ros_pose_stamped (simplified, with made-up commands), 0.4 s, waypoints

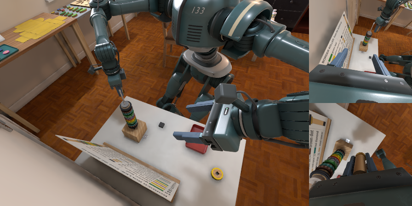R 461 -53 219, 0 0 -100, -38 -92 0, 30. L 429 333 409, 35 -71 -61, -90 -44 -1, 74. Base. Camera 580 454 728, -31 -53 -79, -80 59 -8
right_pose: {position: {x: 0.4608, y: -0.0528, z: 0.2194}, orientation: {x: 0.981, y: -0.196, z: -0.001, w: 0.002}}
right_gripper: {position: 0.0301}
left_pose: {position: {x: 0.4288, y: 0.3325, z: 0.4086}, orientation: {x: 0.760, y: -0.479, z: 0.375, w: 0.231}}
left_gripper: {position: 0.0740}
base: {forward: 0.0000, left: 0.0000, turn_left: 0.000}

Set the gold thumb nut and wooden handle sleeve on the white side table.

right_pose: {position: {x: 0.4375, y: -0.0784, z: 0.0974}, orientation: {x: 0.907, y: -0.422, z: 0.002, w: 0.004}}
right_gripper: {position: 0.0208}
left_pose: {position: {x: 0.4291, y: 0.3324, z: 0.4085}, orientation: {x: 0.760, y: -0.479, z: 0.374, w: 0.231}}
base: {forward: -0.0001, left: -0.0001, turn_left: 0.000}
